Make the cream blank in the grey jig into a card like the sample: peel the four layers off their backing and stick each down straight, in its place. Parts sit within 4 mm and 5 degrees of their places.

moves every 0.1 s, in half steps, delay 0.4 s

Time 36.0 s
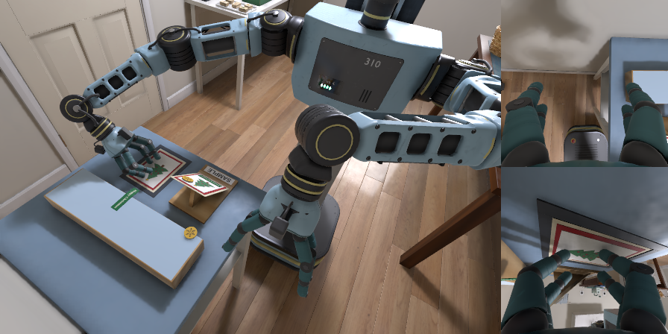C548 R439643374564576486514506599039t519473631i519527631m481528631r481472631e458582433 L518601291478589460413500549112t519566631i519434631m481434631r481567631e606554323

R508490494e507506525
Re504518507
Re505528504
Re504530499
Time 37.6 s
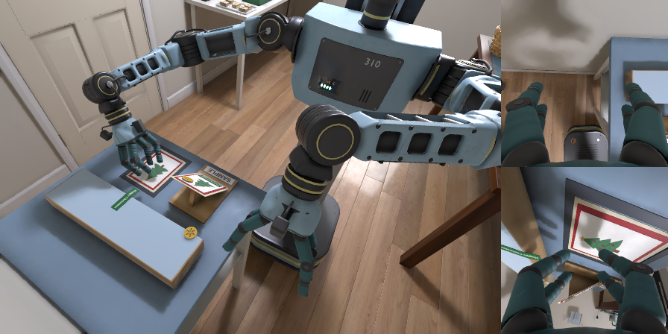C548 R442638369542583464527526593039t519473631i519527631m481528631r481472631e463594452 L518601291478589460413500549112t519566631i519434631m481434631r481567631e607554323

R518490474478522531500t500505498i500493498m500492498r500507498
R519492472478522531500t500501500i500499500m500499500r500501500
R517496472479522529500t500504499i500495499m500495499r500505499
R517498472479524529500t500499501i500501501m500501501r500499501
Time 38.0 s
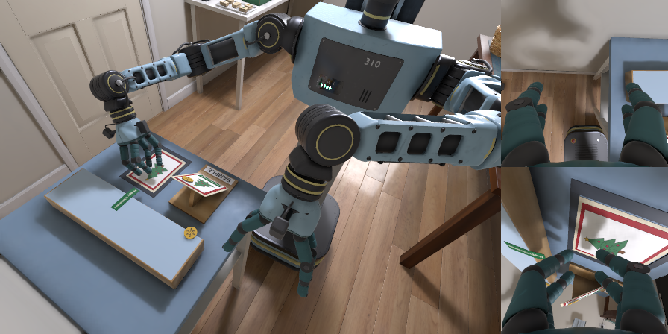C548 R442638367532584457531533589029t519478631i519523631m481523631r481477631e467602454 L518601291478589461413500549112t519566631i519434631m481434631r481567631e607554323

R514500473479524529500e530532519
R514500473478524531500
R510502472478522531500
R508504471478522531500m500501500
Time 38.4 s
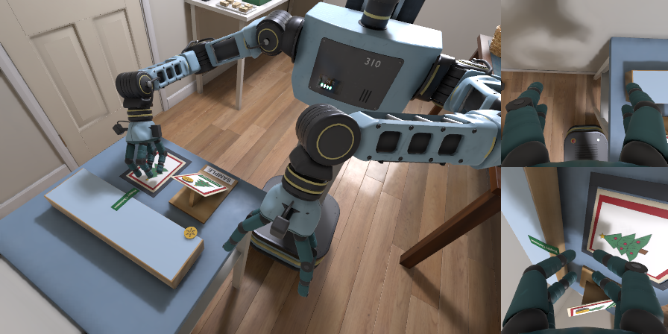C548 R444636362509582444534551579022t519481631i519519630m481519631r481481631e471603462 L518601291478589460413500549112t519566631i519434631m481434631r481567631e607554323

R508504473479520529500
R505504476482520526500
R504504480486516521500
R500504485489512517500
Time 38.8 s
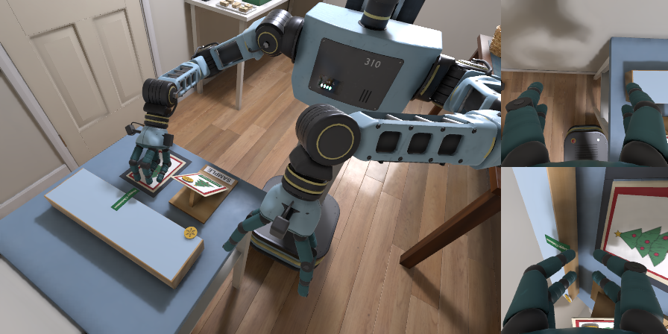C548 R446637357486574434534566566024t519480631i519520631m481519631r481480631e476609466 L518601291478589460413500549112t519566631i519434631m481434631r481567631e606554323

R501502490492508512500
R502502494494506507500
hold
hold
